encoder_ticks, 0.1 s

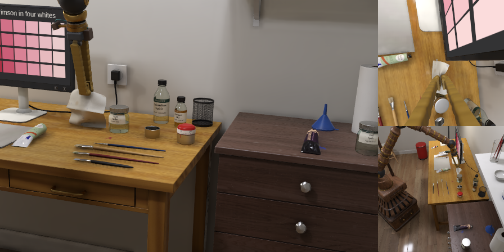R joints -48 34 93 -1 39 93, 687 723 146, 19 18 -97, 68 69 26, 1. Camera 124 -919 490, 50 82 -26, 86 -51 5
1507,2433,3101,2034,2486,3108,1

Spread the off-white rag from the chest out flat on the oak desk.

1506,2422,3152,2032,2448,3111,0
